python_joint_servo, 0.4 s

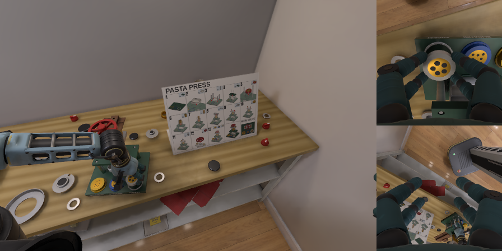R joints 113 70 -72 130 -56 114 90, 300 -238 425, 0 0 -100, -93 36 0, 50, tips 19 -33 131, 19 33 131, -19 32 131, -19 -33 131. L joints 71 80 -104 123 -113 64 158, 351 318 68, 3 0 -100, -33 94 -1, 34, tips 19 25 131, 19 -25 131, -19 -26 130, -19 25 131. Torso joints 792. Base. Head 17 46. Camera 130 24 668, 66 20 -72, 29 -96 0
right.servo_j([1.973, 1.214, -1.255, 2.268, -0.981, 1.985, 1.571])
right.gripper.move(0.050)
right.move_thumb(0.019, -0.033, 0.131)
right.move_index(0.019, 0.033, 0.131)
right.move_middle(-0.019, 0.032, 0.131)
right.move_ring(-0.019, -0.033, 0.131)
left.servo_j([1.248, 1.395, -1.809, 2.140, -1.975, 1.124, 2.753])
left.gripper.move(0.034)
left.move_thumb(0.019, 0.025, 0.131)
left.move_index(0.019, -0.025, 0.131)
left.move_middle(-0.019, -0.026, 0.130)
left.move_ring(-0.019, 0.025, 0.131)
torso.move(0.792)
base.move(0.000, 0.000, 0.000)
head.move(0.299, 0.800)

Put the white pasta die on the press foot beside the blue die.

right.move_middle(-0.019, 0.033, 0.131)
left.servo_j([1.202, 1.339, -1.828, 2.085, -2.019, 1.081, 2.782])
left.gripper.move(0.019)
left.move_thumb(0.019, 0.020, 0.130)
left.move_index(0.021, -0.016, 0.128)
left.move_middle(-0.017, -0.014, 0.127)
left.move_ring(-0.017, 0.015, 0.128)
